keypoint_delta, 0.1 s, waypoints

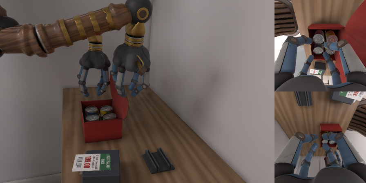R -18 278 710, -8 97 24, -88 -18 44, 32, tips 0 -26 179, 25 0 179, 0 25 178, -26 0 179. L -172 357 874, -3 100 -9, 46 9 88, 60, tips 0 30 179, 50 0 179, 0 -50 179, -27 0 179. Base. Camera 532, 2 37 93, 100 -6 0

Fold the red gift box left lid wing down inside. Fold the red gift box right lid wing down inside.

R500500500500499500500500499t500500499i500500500m500500500r500500499 L500500499498500497502500505t500500500i500500500m500501500r501500500 B500500500
